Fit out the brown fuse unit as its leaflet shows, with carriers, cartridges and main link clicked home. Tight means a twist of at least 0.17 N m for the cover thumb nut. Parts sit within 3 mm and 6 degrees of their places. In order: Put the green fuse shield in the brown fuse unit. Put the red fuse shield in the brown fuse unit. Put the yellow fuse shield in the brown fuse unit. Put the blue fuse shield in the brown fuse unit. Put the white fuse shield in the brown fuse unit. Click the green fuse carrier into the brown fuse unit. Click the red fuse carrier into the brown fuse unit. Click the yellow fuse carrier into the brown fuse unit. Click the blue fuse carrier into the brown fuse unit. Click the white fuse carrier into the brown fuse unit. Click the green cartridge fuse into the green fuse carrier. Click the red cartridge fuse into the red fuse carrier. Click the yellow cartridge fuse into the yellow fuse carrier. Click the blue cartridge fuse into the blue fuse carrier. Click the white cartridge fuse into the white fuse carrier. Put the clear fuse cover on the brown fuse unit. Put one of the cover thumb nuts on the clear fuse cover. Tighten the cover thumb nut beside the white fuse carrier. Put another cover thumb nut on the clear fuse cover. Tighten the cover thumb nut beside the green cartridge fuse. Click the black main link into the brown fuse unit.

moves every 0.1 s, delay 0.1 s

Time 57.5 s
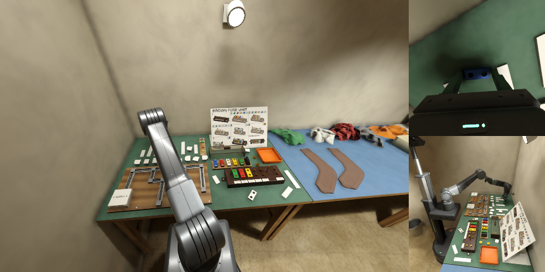C537 R423673451500600499596500472069e448572372

R501500499
hold
R500499499501500500483
hold
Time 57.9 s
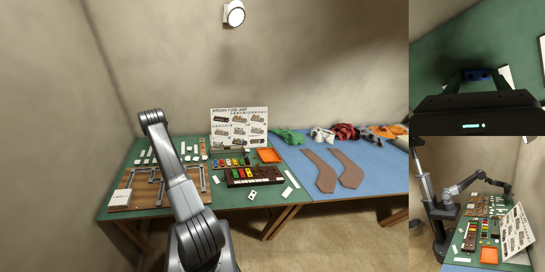C537 R423674451500600500596500472069e448572372

R501499499
hold
hold
hold
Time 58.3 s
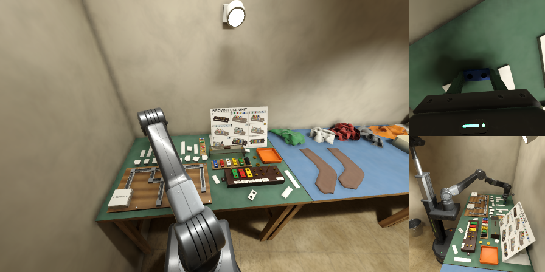C537 R423674451500600500596500472057e448572372

R501499499500500500493
R501499499500500500504
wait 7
R503499500
hold
hold
hold
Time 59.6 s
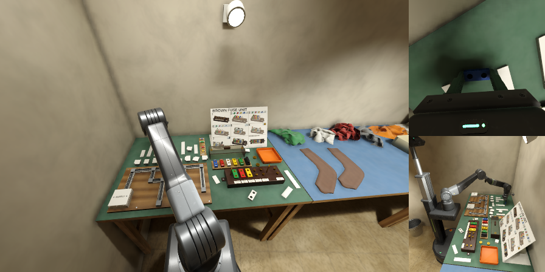C537 R424674451500600500596500472057e448572372

R501489499
R501477499
R503461498
R507451496
R513445493
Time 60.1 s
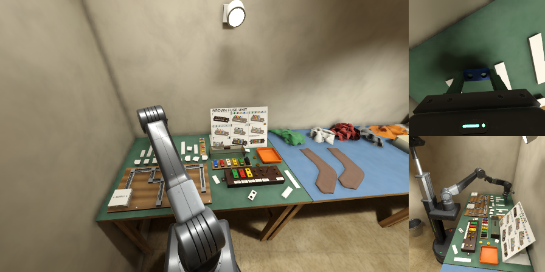C537 R424662451500600500596500472057e451564369

R520446490
R528452487499502500500
R535459483499505500500
R543469480500509500500
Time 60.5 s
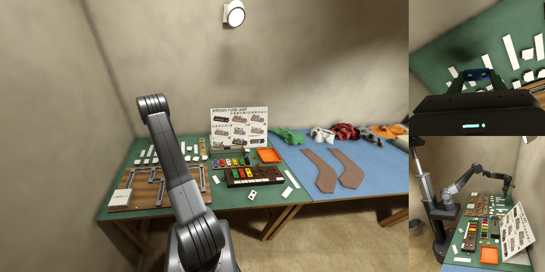C537 R433641446500600500595500470057e459548361

R548477477500512500500
R551487476500513500500
R552494475500513500500
R552499475500512500500
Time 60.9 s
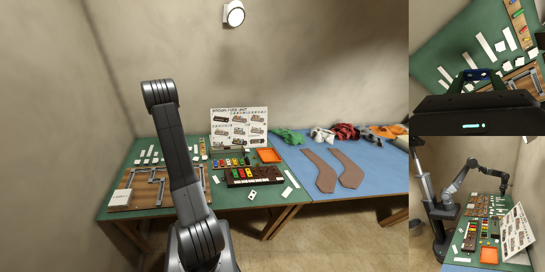C537 R453633437500600500589501454057e470535352

R552501475499512500500
R553503475499513499500
R553503475500513499500
R552503474500512500500
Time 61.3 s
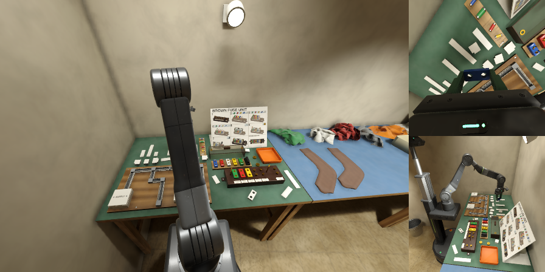C537 R476634426500600500579500438057e481527345

R552502474500512500500
R552503475500513499500
R552503475500513499500
R552503475500512500500
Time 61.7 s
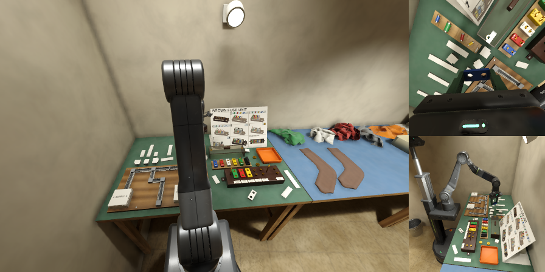C537 R497635415500600500566500425057e491522339

R552503475500512500500
R551503475500513499500
R551503475499513499500
R552503475500512500500
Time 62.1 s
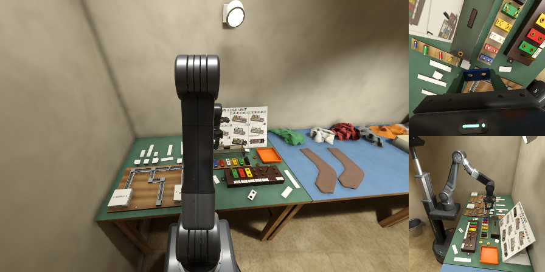C537 R519637404500600500551500414057e500520335

R552503475500512500500
R552503475500513499500
R551503475500513499500
R551503475500512499500
